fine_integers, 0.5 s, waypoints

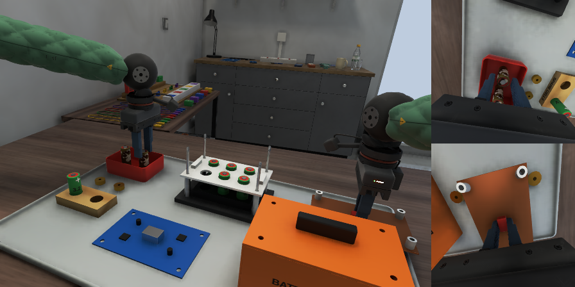R 886 -385 53, 0 0 -100, 100 1 0, 18. L 904 157 77, 0 0 -100, -100 0 0, 35. Camera 333 -270 389, 86 33 -38, 38 -93 5
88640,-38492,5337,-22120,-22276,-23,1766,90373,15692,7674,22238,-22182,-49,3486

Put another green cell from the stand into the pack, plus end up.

88624,-38487,5453,-22131,-22287,-28,1060,87765,16519,10054,22243,-22182,-44,3986
